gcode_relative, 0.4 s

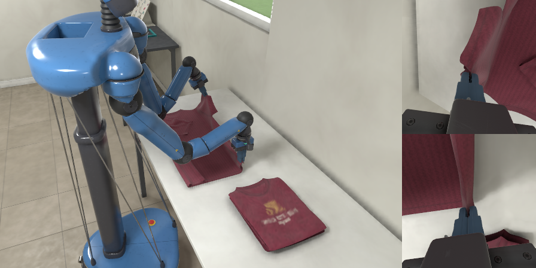R 559 -21 78, 1 0 -100, 95 32 1, 4. L 434 471 184, 41 14 -90, -85 -29 -43, 3. Base. Camera 228 -1208 1050, 9 82 -56, 99 -10 2

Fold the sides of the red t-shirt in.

T1 G91 G1 X-16.8 Y-5.5 Z-1.0 A0.0 B0.4 C0.0 S1.6
T2 G91 G1 X-41.1 Y-12.8 Z-3.5 A0.2 B-1.0 C-0.3 S0.7
